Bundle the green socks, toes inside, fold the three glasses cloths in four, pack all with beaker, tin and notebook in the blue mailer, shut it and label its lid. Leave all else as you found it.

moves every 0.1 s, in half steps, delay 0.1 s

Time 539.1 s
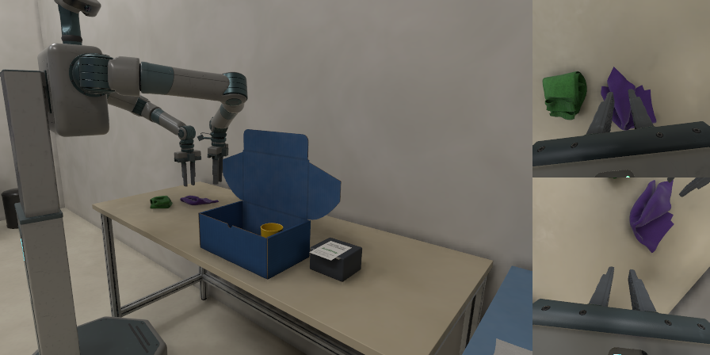C513 R443599650494600507523495597030e470494573 L401613689500600499572500569031e330512724

R487508520501462496500 L482514510500460500500
R487508520501462496500e485506532 L482514510502460500500
R485508520503462496500e485506532 L482514510502460500500
R487508520503462496500e486506530 L482514512500458500500
R487508520503462496500 L482514510500458500500
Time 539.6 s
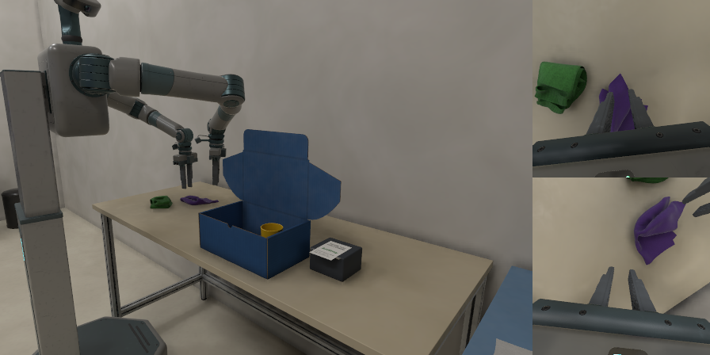C513 R440601655495600506493494600030e467495579 L397616692500600500547500588031e326516724

R487508518501464496500 L482512510500462500500
R488508516500466498500 L484510510500466500500
R492506513500474498500 L487508506500472500500
R495504507502480498500 L491506505500480500500e498502500
R495500503 L496502501500488500500
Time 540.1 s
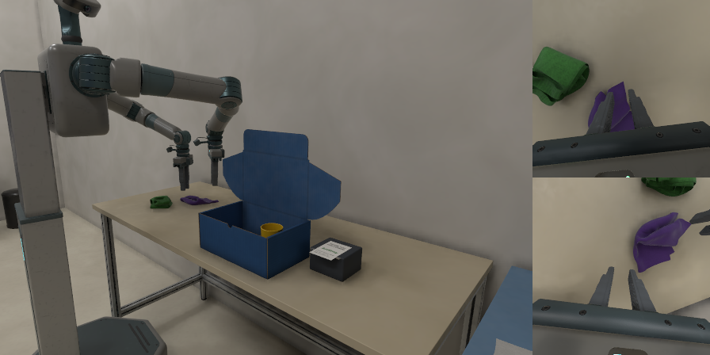C513 R438603659495600505470494595030e464497583 L394619694500600500523500597031e322518725

hold
hold
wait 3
R501498496 L501498496
hold
hold
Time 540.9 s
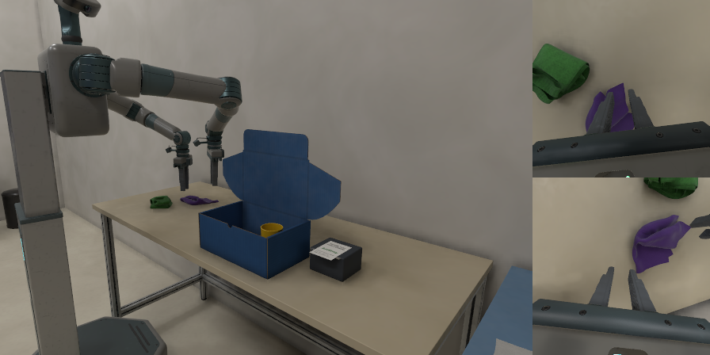C513 R438603660495600506468493594030e464497583 L394619694500600499521500598031e322518725

hold
L503504496
L505512497
L506524499498500502500
L508534499
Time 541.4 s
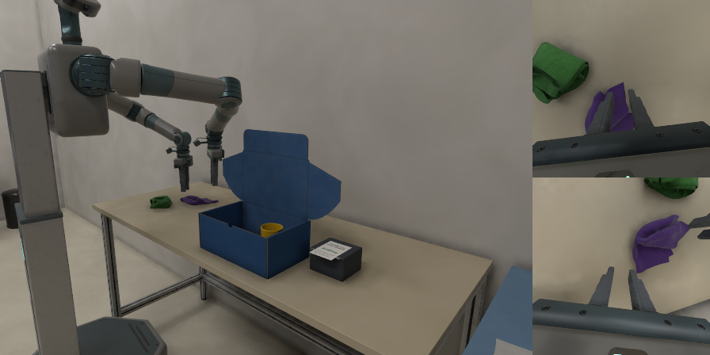C513 R438603659495600506468493594030e464497583 L395621694500600499521501598031e323519724

L506538499
L503538496
L500530498
L498522498
L498510498500500500500
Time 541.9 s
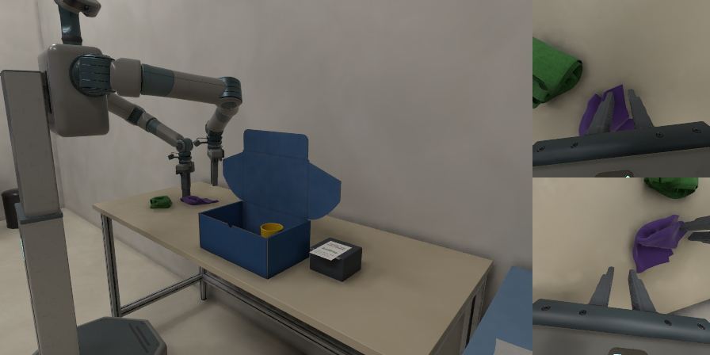C513 R438603659495600506468493594030e464497583 L396629694499600498521502598031e325524722

hold
L500498498
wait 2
L498500498
L498502498
L498504498
